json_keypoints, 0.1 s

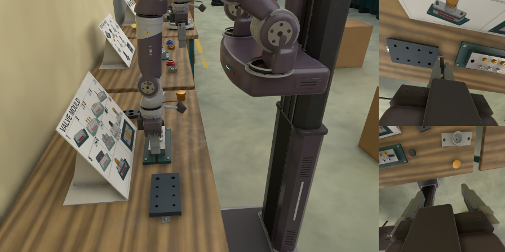R 276 -307 317, 0 0 -100, 0 -100 0, 94. L 392 175 110, 0 0 -100, -1 -100 0, 11. Base. Camera 337 967 658, -6 -86 -51, -100 8 -2
{"right": {"points": [276.0, -306.8, 437.2, 275.7, -249.8, 317.2, 275.7, -363.8, 317.2]}, "left": {"points": [391.9, 174.1, 230.4, 391.6, 159.3, 110.3, 391.9, 190.1, 110.5]}, "base": [0.0, 0.0, 0.000]}

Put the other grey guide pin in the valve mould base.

{"right": {"points": [276.5, -307.8, 436.8, 276.2, -250.8, 316.9, 276.2, -364.8, 316.8]}, "left": {"points": [392.4, 119.4, 230.6, 392.3, 109.5, 110.6, 392.5, 129.5, 110.6]}, "base": [-0.1, 0.1, 0.000]}
